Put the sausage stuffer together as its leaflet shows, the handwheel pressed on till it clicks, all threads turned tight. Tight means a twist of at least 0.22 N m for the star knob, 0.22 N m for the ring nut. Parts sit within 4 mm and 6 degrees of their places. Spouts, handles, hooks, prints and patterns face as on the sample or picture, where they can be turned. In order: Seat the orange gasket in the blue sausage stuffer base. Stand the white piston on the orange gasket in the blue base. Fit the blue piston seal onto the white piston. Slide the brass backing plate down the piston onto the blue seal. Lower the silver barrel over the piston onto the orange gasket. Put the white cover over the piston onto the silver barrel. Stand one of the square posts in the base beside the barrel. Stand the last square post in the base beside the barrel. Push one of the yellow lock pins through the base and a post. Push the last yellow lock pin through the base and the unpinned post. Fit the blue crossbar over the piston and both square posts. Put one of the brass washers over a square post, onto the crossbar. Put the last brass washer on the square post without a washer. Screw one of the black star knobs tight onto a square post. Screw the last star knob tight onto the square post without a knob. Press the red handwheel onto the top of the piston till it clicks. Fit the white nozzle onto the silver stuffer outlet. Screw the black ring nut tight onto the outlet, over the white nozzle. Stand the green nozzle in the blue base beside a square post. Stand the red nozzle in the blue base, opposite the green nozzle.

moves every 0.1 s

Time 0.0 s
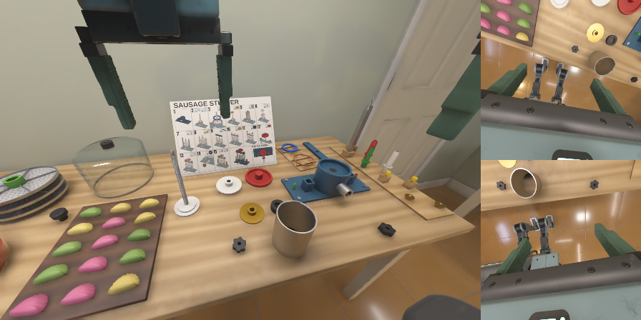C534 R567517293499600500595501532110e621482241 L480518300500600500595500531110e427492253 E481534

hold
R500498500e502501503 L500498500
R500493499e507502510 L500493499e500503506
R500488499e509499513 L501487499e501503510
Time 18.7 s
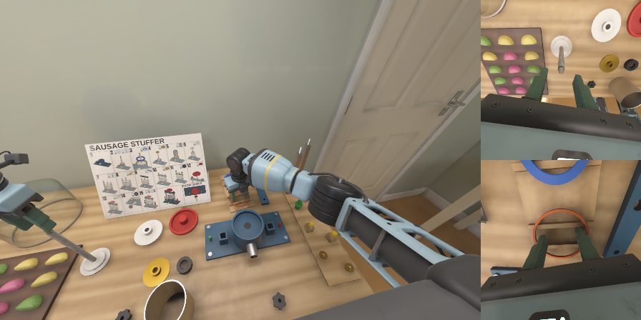C540 R498645358500600499588500547048e555577307 L382590296500600500600500495044e359538222 E488540

hold
R500500500500500500518
hold
hold
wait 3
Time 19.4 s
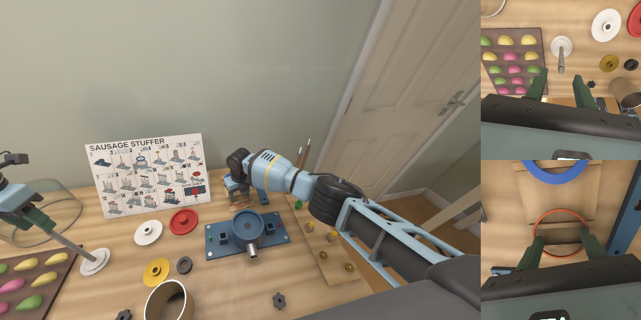C540 R498645358500600499588500547063e555577307 L382590296500600500600500495044e359538222 E488540

R500493500
R500484500
R501470499
R501460495
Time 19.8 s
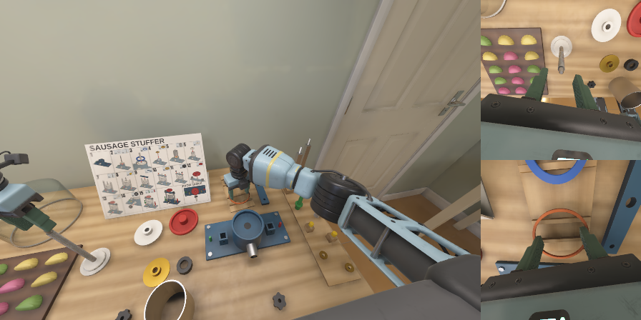C540 R498638357500600499588500547063e557575308 L382590296500600500600500495044e359538222 E488540

R502452488e518481508
R504453480
R507464467
R508480455499501500500
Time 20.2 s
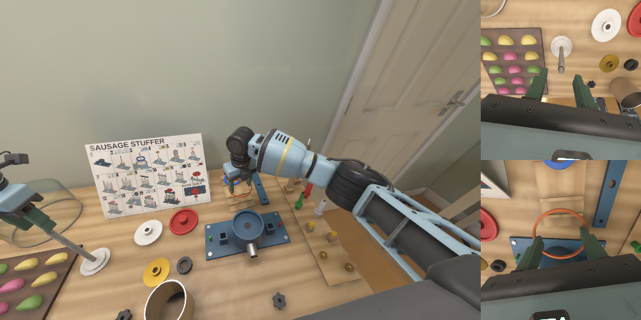C540 R500619349500600500588500547063e567569311 L382590296500600500600500495044e359538222 E488540

R510493446
R510498442e527510493
R510502442e523510493
R510504446499501500500e518511492
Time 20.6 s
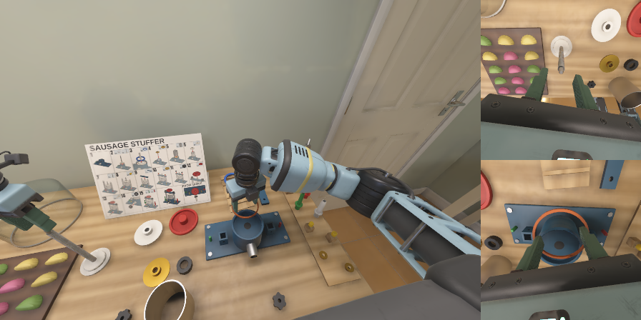C540 R504616325500600500589500546063e579573308 L382590296500600500600500495044e359538222 E488540

R507509466
R502511487
R499510498
R499504500
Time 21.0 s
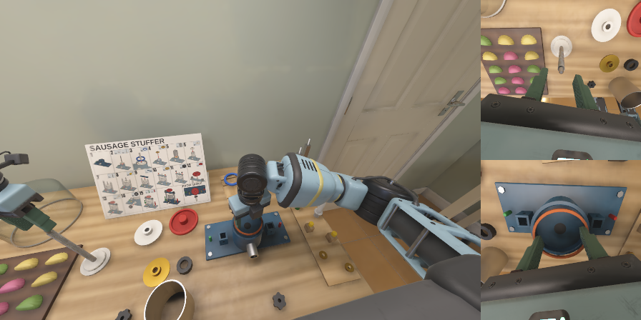C540 R506620316500600500589500545063e582577306 L382590296500600500600500496044e359538222 E488540

hold
hold
hold
R500502500
R500504500
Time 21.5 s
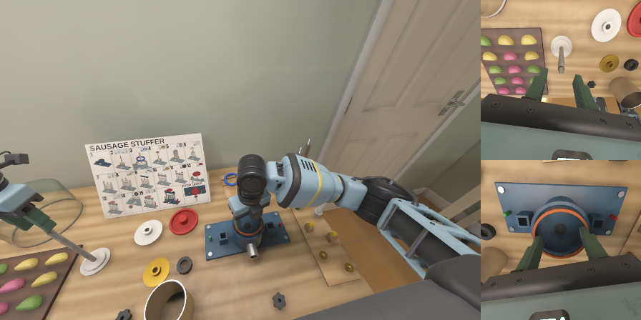C540 R506620316500600500589500545063e582577306 L382590296500600500600500495044e359538222 E488540

R500505500
R499504500
R499503500
hold
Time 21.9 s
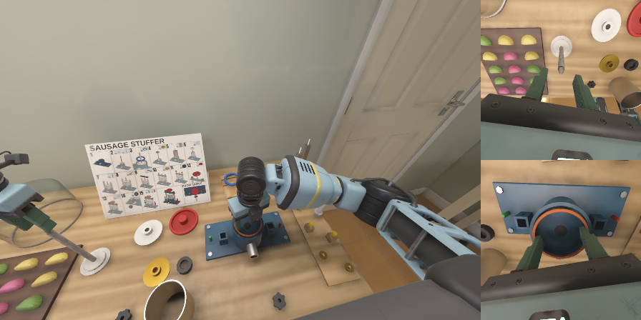C540 R506622316500600499589500545063e582578305 L382590296500600500600500495044e359538222 E488540

hold
hold
R500502500
R500505501
R500507501
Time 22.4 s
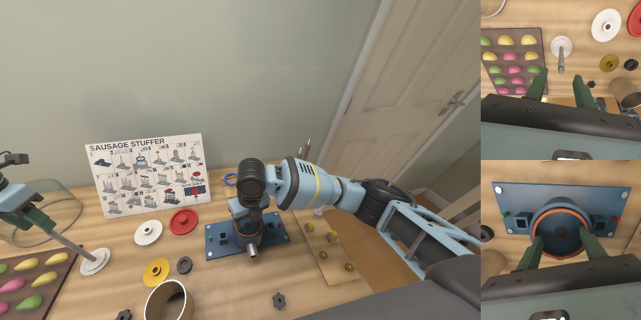C540 R506623316500600499589500545063e582578305 L382590296500600500600500495044e359538222 E488540

R500508500
R500507500
R500506500
R500504500
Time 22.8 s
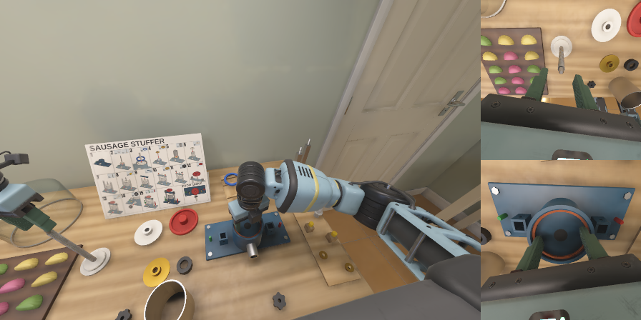C540 R506626316500600499589500545063e582579304 L382590296500600500600500495044e359538222 E488540

hold
hold
hold
R500500500500500500490
R500500500500500500490
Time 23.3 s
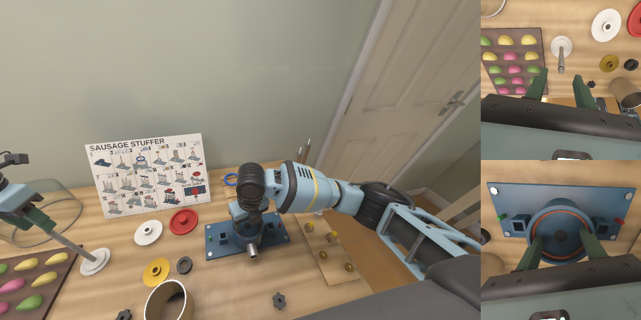C540 R506627316500600499589500545057e582580304 L382590296500600500600500495044e359538222 E488540

R500500500500500500492
hold
hold
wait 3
R500493500 L500506500
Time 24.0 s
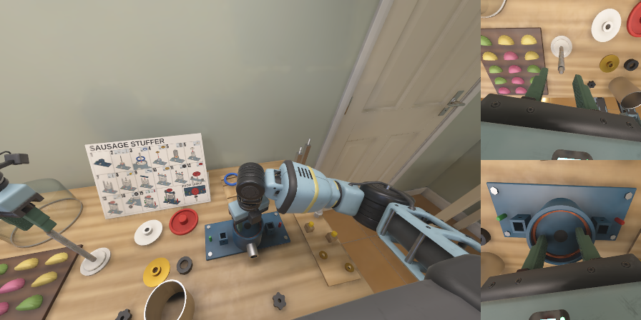C540 R506627316500600499589500545049e582580304 L382590296500600500600500495044e359538222 E488540

R501485500 L500513501
R505478502501500500500 L500519501500500499500
R512476506502500501481 L500523501
R525478514504500502500 L500525500
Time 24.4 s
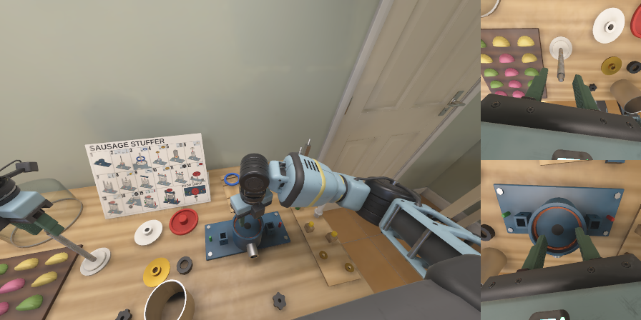C540 R508618317499600501589500545049e584576305 L382598297501600500600499495044e359541223 E488540

R538484521506500503500 L500523500
R546489524508500504500e548486486 L500517500
R550490526508500504500e550485481 L500512500
R550490526508500504500e548485477
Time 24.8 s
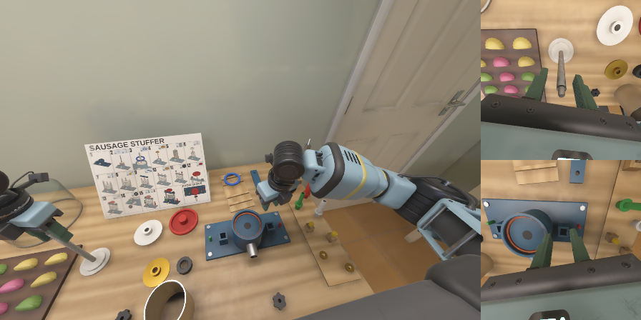C540 R527612327494599512589500545030e604570300 L381605297501600500600499495044e359543223 E488540

R550490527508500504500 L500501500
R549490526508500504500
R549489526508500504500
R546490525508500503500
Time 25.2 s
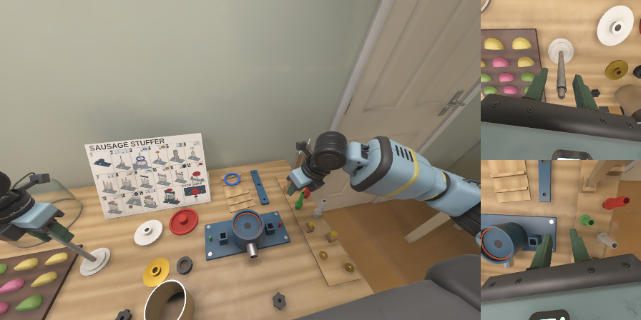C540 R549608339487596523589501546030e622564288 L382606297501600500600499496044e359543223 E488540

R542492522507500503500
R531494516505500502500
R518496510503500501500
R508498505
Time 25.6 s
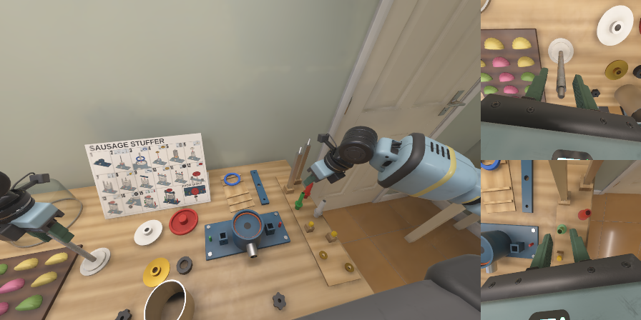C540 R562605346484594531589500546030e629560280 L381606297501600500600499496044e359543223 E488540

R502500502501500500500
R500500500
hold
L500500500500500500460
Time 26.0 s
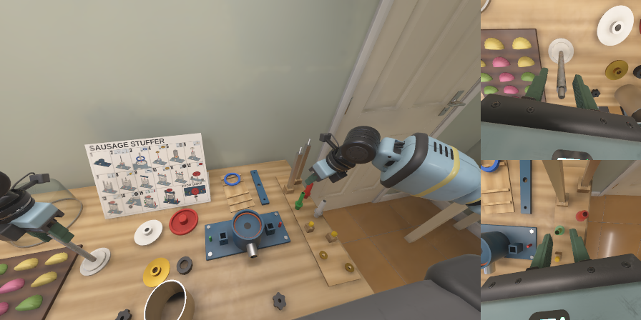C540 R563605347484594531589500546030e630560279 L382606297501600500600499496044e359543223 E488540

L500500500500500500460
L500500500500500500460
hold
hold
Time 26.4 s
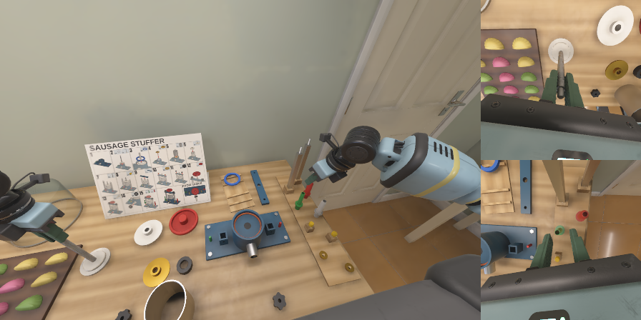C540 R563605347484594531589500546030e630560279 L382606297501600500600499496014e359543223 E488540

hold
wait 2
L500493500
L501485500
L505474501
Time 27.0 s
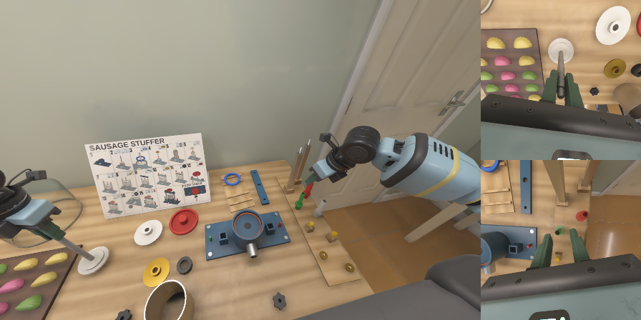C540 R563605347484594531589500546030e630560279 L382602297501600500600499496014e359542223 E488540

L513466502e502488506
L529464505e504486513
L544468507e507485521
L551470509
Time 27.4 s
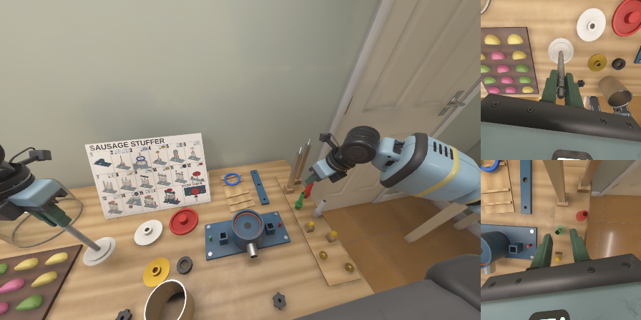C540 R563605347484594532589500546030e630560279 L396587299500600500600500495014e361537228 E488540

L552471509
L553475508500501500500
L553478509e518483533
L554483509
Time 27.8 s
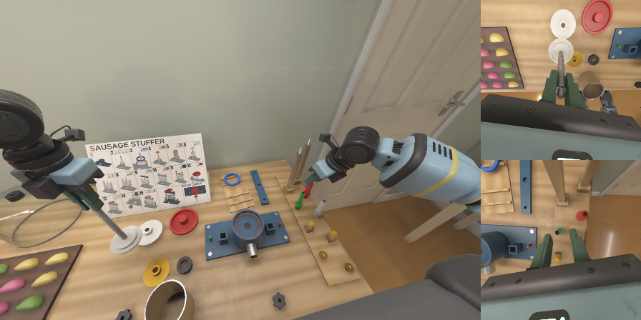C540 R563605347484594531589500546030e630560279 L419577303500600500600500495014e368531243 E488540

R500500500 L556487509
L557492509
L558495509e534489538
L558498509e537489536
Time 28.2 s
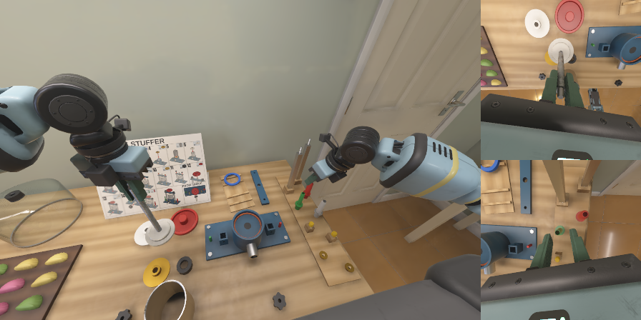C540 R563605347484594531589500546030e630560279 L444574306500600499600500495014e380526259 E488540

L558498509e540490534
L559498509e542493532
L559500510e546494530
L559499510
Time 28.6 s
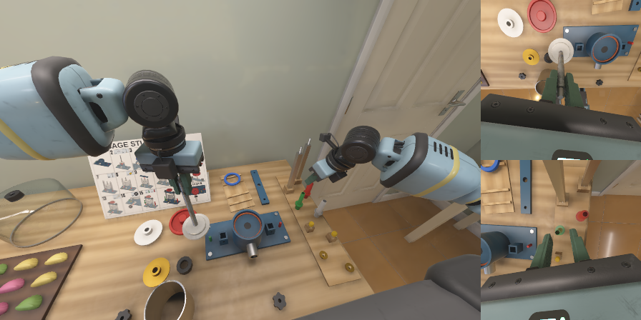C540 R563605347484594532589500546030e630560279 L470574310500600499600500495014e399522273 E488540

L559499509501501500500
L559500509
L557499509e554497516
L554500509e553499512
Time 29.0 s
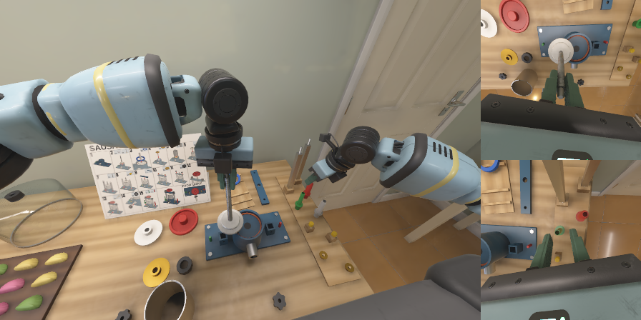C540 R563605347484594531589500546030e630560279 L496574314500600500600500494014e422522283 E488540

L547502508e546503508
L530506505e529503504
L511510502
L500507501
